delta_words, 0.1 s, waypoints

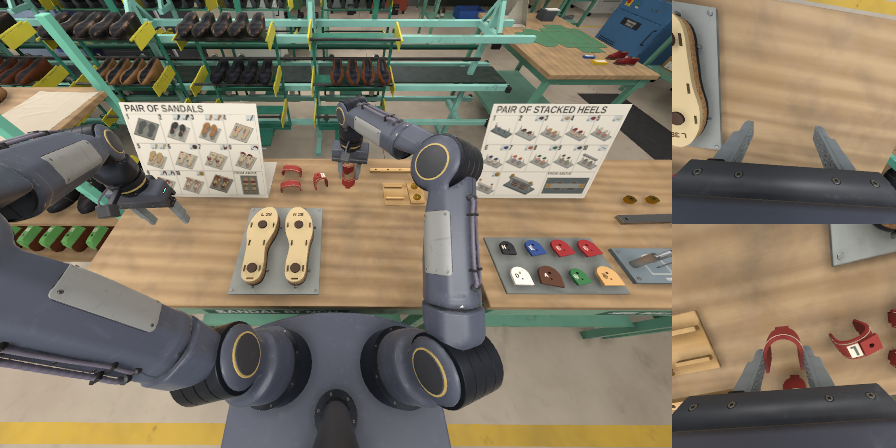R 45 549 572, 0 100 0, -99 0 13, 45. L -438 480 338, 0 100 0, -100 0 -4, 76. Base. Head 0 56. Camera 626, 0 83 56, 100 0 0

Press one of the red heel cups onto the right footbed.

R left 9 up 6 near 17 tipaway 0 close 10 L right 0 tipaway 0 B500500500 E499499
